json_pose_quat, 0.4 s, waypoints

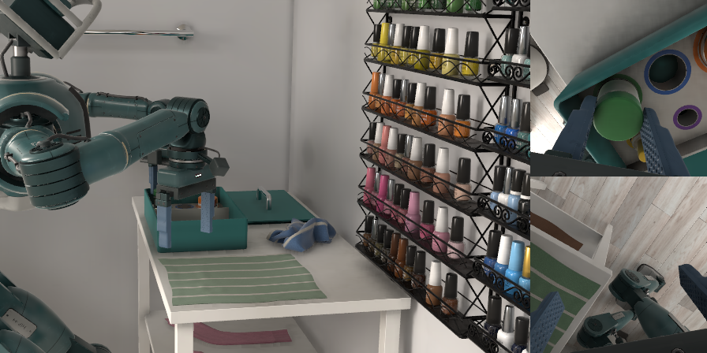R 319 -337 868, 0 0 -100, -70 -71 0, 110. L 354 401 777, 0 0 -100, 75 -66 0, 42. Base. Camera 129 -1768 1273, 22 95 -20, 98 -22 2
{"right": {"position": [0.319, -0.337, 0.868], "rotation": [0.001, -0.925, 0.379, 0.002], "gripper": 0.110}, "left": {"position": [0.354, 0.401, 0.777], "rotation": [0.000, 0.911, 0.413, 0.000], "gripper": 0.042}, "base": [0.000, 0.000, 0.000]}

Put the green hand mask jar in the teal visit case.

{"right": {"position": [0.320, -0.337, 0.868]}, "left": {"position": [0.353, 0.401, 0.752], "gripper": 0.028}}
